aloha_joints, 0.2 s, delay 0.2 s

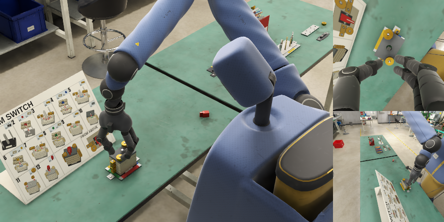R joints 128 7 -108 122 -59 25 -4, 516 129 116, -1 0 -100, -87 -50 1, 27, tips 0 -25 177, 15 24 178, -15 24 178. Torso joints 559. Base. Camera -477 835 1236, 57 -54 -62, -69 -73 0
[2.227, 0.127, -1.882, 2.130, -1.033, 0.443, -0.071, 0.18, 0.000, -0.025, 0.177, 0.015, 0.024, 0.178, -0.015, 0.024, 0.178, 0.559, 0.000, 0.000, 0.000]

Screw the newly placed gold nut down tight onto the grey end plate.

[2.251, 0.113, -1.919, 2.137, -0.982, 0.436, -0.586, 0.18, 0.000, -0.025, 0.177, 0.015, 0.025, 0.178, -0.015, 0.024, 0.178, 0.559, 0.000, 0.000, 0.000]
